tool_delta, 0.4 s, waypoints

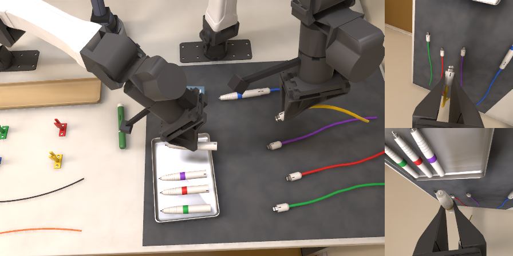R -25 657 286, 66 71 -24, 6 27 96, 17. L 154 564 307, 14 97 -22, -10 23 97, 15. Camera 758, -3 90 44, 100 4 0

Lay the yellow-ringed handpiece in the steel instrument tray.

R541502502499516503490 L486494501502493499490
